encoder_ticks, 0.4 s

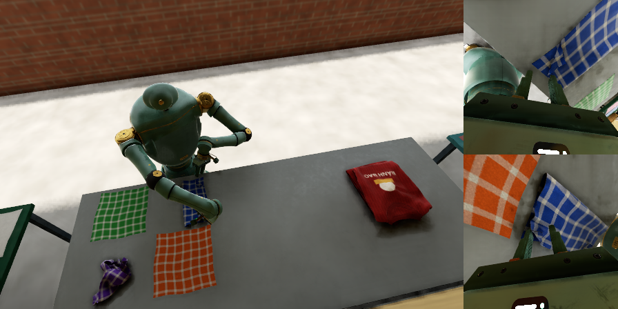R joints 104 3 -113 38 -110 126 63, 587 -128 831, -41 -14 -90, -87 -24 43, 33. L joints 67 27 -71 136 91 -109 147, 355 3 835, 11 -41 -90, 25 -87 43, 33. Torso joints 213. Base. Camera 1094 -266 1955, -51 35 -78, 61 79 -4
3233,2082,768,2484,796,3482,2763,33,2812,2356,1240,3595,3088,813,3724,33,213,0,0,2048

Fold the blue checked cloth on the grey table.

3299,2233,868,2781,780,3360,2987,47,3017,2272,1189,3529,3330,718,3870,47,212,0,0,2048
